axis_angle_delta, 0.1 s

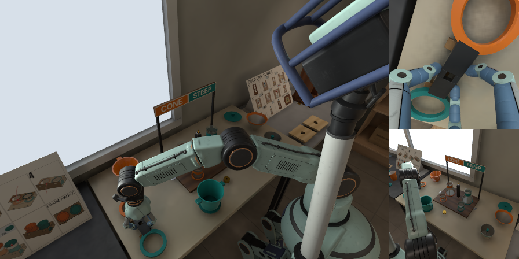R 355 556 23, 0 0 -100, 0 -100 0, 40, tips 0 -31 146, 22 15 145, -22 15 145. Base. Camera -103 675 841, 59 -49 -64, -64 -77 0

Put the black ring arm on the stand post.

position: 0.0 0.0 0.1; gripper: 2.4; thumb: 0.0 1.0 -0.2; index: -0.5 -0.7 -0.2; middle: 0.5 -0.7 -0.2
base: 0.0 0.0 0.0
